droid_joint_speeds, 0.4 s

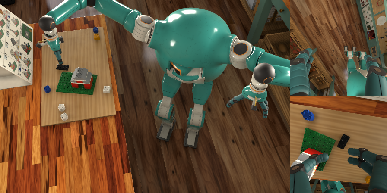R joints -49 76 84 98 100 -99 131, 243 -637 913, 0 0 -100, -80 -61 0, 43, tips 0 -32 130, 12 28 131, -12 28 130. L joints 105 95 -33 121 -58 115 -27, 371 296 1032, 1 0 -100, 0 -100 0, 126, tips 0 75 145, 12 -74 147, -12 -74 147. Torso joints 348. Base. Camera 1152 112 2158, -53 -17 -83, -29 96 -1

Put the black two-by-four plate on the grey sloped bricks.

[0.01, -0.05, -0.27, -0.11, -0.05, 0.22, 0.80, 0.67, 0.000, 0.004, -0.001, 0.000, 0.002, 0.000, 0.000, 0.002, 0.000, 0.00, 0.00, 0.00, 0.00, 0.00, 0.00, 0.00, 0.00, 0.000, 0.000, 0.000, 0.000, 0.000, 0.000, 0.000, 0.000, 0.000, 0.000, 0.000, 0.000, 0.000]
